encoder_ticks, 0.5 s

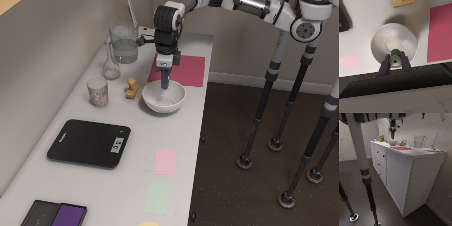R joints 56 101 -84 87 -79 96 -106, 787 -113 962, 0 -1 -100, -67 -74 1, 26. Torso joints 586. Camera 1266 574 1575, -44 -60 -67, -82 57 2
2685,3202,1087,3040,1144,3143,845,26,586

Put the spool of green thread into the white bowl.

2688,3168,1054,3061,1112,3107,855,0,586
